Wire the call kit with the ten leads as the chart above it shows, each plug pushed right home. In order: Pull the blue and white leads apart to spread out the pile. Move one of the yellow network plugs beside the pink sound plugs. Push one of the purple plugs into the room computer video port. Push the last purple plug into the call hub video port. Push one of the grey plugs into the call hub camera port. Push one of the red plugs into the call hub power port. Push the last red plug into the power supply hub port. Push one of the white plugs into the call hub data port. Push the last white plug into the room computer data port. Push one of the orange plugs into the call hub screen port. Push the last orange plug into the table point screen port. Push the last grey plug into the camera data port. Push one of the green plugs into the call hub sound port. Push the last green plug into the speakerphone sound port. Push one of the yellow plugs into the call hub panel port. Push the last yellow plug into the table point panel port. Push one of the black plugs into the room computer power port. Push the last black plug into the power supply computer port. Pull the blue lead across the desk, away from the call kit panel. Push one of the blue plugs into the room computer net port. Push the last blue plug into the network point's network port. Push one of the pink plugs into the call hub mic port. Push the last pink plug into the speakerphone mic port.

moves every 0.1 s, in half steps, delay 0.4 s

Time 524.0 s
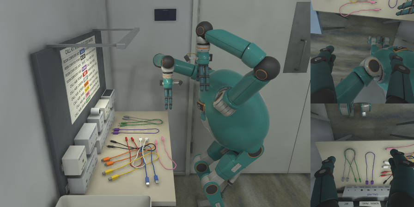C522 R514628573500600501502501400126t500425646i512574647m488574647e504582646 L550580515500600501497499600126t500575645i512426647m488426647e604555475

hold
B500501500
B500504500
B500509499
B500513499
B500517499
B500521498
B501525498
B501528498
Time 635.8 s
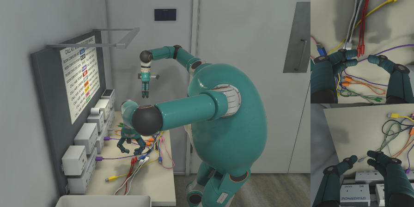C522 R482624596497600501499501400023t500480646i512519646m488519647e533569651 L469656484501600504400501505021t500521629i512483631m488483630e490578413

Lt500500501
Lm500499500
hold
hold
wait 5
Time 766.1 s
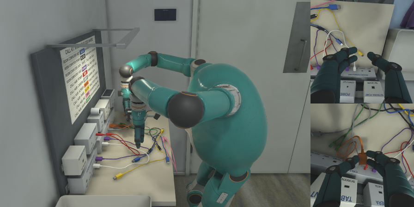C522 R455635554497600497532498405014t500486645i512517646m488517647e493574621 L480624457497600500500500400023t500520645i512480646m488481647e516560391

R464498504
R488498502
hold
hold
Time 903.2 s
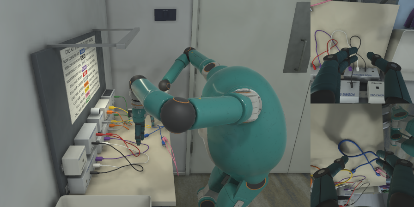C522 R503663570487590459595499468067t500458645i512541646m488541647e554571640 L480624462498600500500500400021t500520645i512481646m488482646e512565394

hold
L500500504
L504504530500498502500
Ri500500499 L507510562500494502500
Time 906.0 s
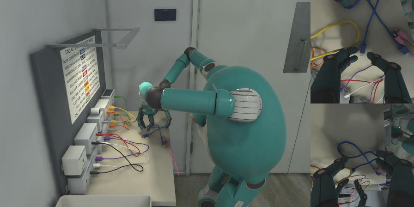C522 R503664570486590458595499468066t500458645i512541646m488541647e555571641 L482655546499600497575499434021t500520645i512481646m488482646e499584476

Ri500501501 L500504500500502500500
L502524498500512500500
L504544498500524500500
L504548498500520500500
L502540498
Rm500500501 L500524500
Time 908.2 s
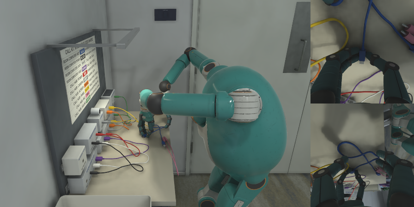C522 R503664570486590458595499468066t500458645i512541646m488541647e555571641 L482665546498600498566499425013t500516645i512486646m488485647e499590476

Rm500501500 Lt500466478i500527486m500527485
hold
hold
L496494492
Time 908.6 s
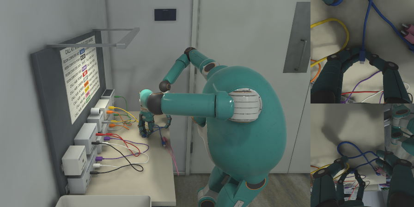C522 R503664570486590458595499468066t500458645i512541647m488541647e555571641 L482665546498600498566499425009t500514645i512487646m488487647e499590476

L492484486
L488476480
L488476476
L488480474
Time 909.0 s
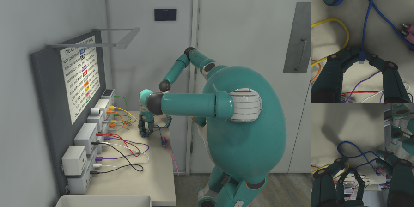C522 R503664570486590458595499468067t500458645i512541647m488541647e555571641 L482665546498600498566500425008t500513644i512487646m488487647e499590476

L488482474e490480474
L490482474
Ri500499500 L490482474
L494488484
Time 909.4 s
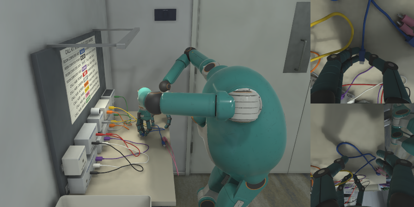C522 R503664570486590458595499468067t500458645i512541647m488541647e555571641 L480661541498600498566500425008t500513644i512487646m488487647e497588472

L498496494
hold
hold
hold
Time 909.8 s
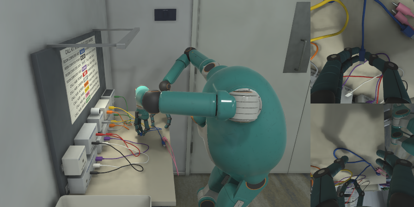C522 R503664570486590458595499468067t500458645i512541647m488541647e555571641 L477657536498600498566500425008t500513644i512487646m488487647e495584466

R502472506500502500500 L506478480
R502446512502508498500 L513456456
R500438512508520494500 L515442434
R498446510512532488500 L517446422
R492450514514538486500 L513456412e497464408
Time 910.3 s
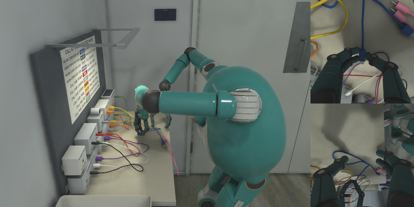C522 R503663570487590458595499468067t500458645i512541647m488541647e555571641 L477657535498600498566499425008t500513644i512487646m488487647e495584466

R486450516514540486500 L511468406e503470404
R482452516514538486500 L508478402e508480402
R480456516514538486500 L506488398500502498500e512488402
R476456518514540486500 L502492398500512498500
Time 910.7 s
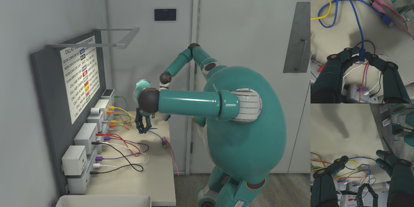C522 R503651573485593466587497452067t500458645i512541647m488541647e560565641 L481645520498600498566500425008t500513644i512487646m488487647e492577451

R474456520514540486500 L502494398498522498500
R474456520514538486500 L496494398498528500500
R476458520514538486500 L488498398498530500500
R476458518514538486500e460496487 L478502400498530500500
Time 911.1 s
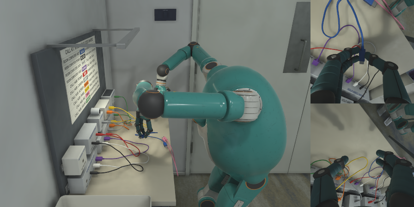C522 R499641578487597480569495428067t500458645i512541647m488541647e559563640 L483641499498600499565500424008t500513644i512487646m488487647e494572430

R476460516514534486500e458492487 L470506404500530500500
R486476510510522492500 L461510409500528498500
R496496504504508496500 L459516413498528498500
L459506427498524500500
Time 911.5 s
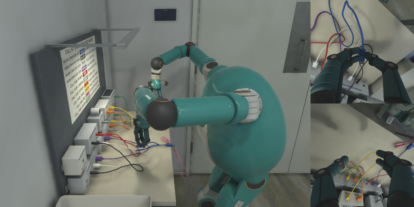C522 R494631582493600493545497411067t500458645i512541647m488541647e552563638 L481640477497600499548500412008t500513644i512487646m488487647e501571409

L469506440498520500500
L481504466
L494502488500504502500
hold
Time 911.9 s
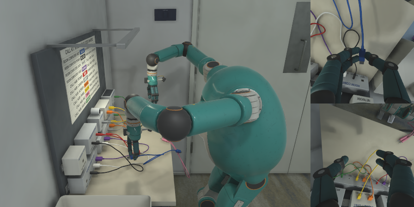C522 R492627584498600499533500405067t500458645i512541647m488541647e547562636 L473642458498600499529500404008t500513644i512487646m488487647e510572395

L500500502
hold
hold
hold
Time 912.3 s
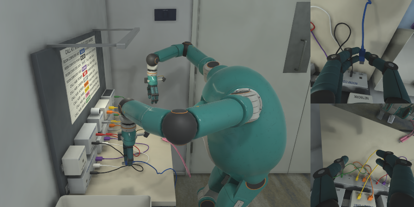C522 R492627584498600499533500406067t500458645i512541647m488541647e547562636 L470643452497600500522500402008t500513644i512487646m488487647e513573391

Ri500501500
Rt500496501i500504501m500504501
Rt500486503i500515502m500514502
Rt500477502i500521501m500523501
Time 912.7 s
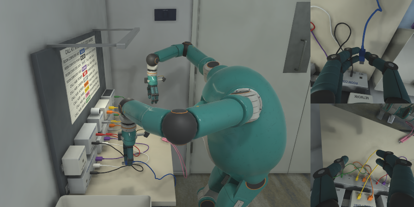C522 R492627584498600499533500406067t500458645i512541647m488541647e547562636 L470643452497600499522500402008t500513644i512487646m488487647e513573391

Rt500475499i500527499m500523500
Ri500520498m500519498
Rt500490498
Rt500495499
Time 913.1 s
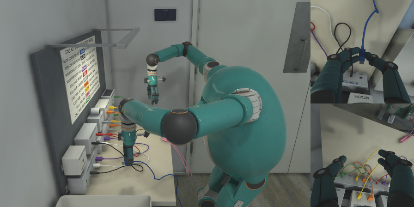C522 R492627584498600499533500406085t500448648i512550649m488551648e547562636 L470643452497600499522500402008t500513644i512487646m488487647e513573391

hold
hold
hold
hold
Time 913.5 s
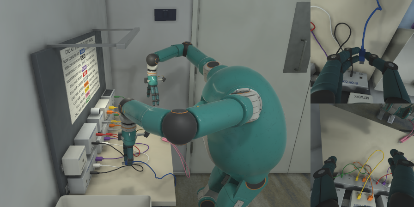C522 R492627584498600499533500406126t500426646i512574647m488573647e547562636 L470643452497600499522500402008t500513644i512487646m488487647e513573391

hold
hold
hold
hold
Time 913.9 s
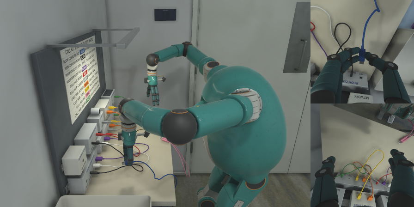C522 R492627584498600499533500406126t500425646i512574647m488573647e547562636 L470643452497600499522500402008t500513644i512487646m488487647e513573391

hold
hold
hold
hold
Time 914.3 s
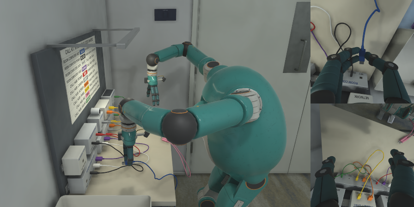C522 R492627584498600499533500406126t500425646i512574647m488573647e547562636 L470643452497600499522500402008t500513644i512487646m488487647e513573391

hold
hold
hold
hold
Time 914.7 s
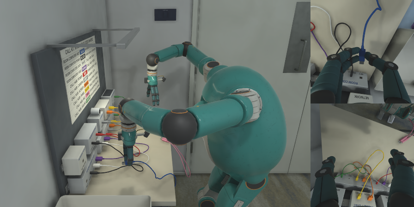C522 R492627584498600499533500406126t500425646i512574647m488573647e547562636 L470643452497600499522500402008t500513644i512487646m488487647e513573391

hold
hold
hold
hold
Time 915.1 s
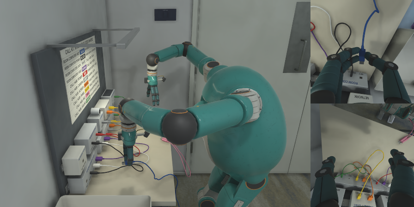C522 R492627584498600499533500406126t500425646i512574647m488573647e547562636 L470643452497600499522500402008t500513644i512487646m488487647e513573391

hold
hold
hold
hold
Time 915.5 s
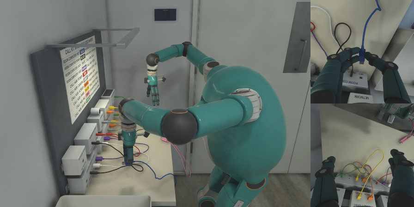C522 R492627584498600499533500406126t500425646i512574647m488573647e547562636 L470643452497600499522500402008t500513644i512487646m488487647e513573391

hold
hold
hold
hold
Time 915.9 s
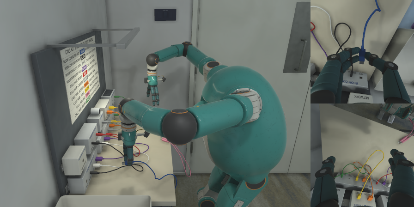C522 R492627584498600499533500406126t500425646i512574647m488573647e547562636 L470643452497600499522500402008t500513644i512487646m488487647e513573391

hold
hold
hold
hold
